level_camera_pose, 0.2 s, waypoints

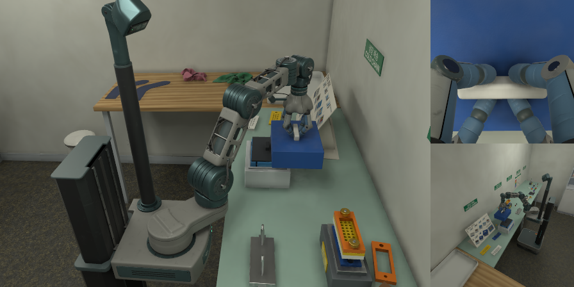R 279 689 1212, 1 100 0, 79 -1 62, 27, tips 0 -23 156, 23 0 157, 0 23 157, -23 0 157. Base. Camera 1789, -3 52 86, 100 5 0
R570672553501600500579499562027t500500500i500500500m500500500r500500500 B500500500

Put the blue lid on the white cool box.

R559670562500600500579500562012t500520489i471500483m500469481r531500482
